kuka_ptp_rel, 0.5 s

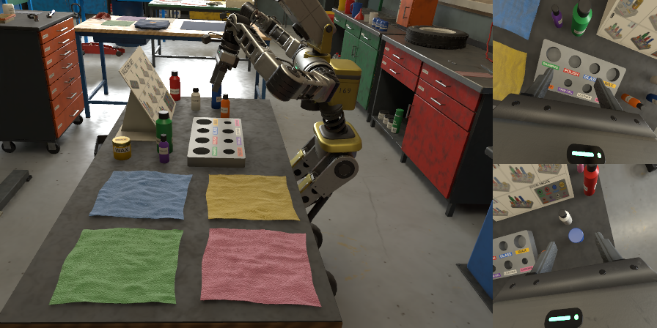R joints 118 59 -82 124 -87 96 -116, 410 -218 1070, 50 0 -87, 0 -100 0, 72. L joints 112 56 -78 112 95 -105 64, 426 243 1068, 34 4 -94, 14 -99 1, 78. Torso joints 320. Base. Camera 368 1611 1474, -4 -89 -46, -100 2 6

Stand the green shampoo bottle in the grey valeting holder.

R: PTP_REL {A1 -0.07, A2 0.10, A3 -0.01, A4 -0.04, A5 -0.05, A6 0.01, A7 -0.16}
L: PTP_REL {A1 -0.13, A2 -0.22, A3 -0.06, A4 -0.19, A5 -0.12, A6 0.11, A7 0.02}
SET_base({forward 9.0, left -0.1, turn_left 2.31})
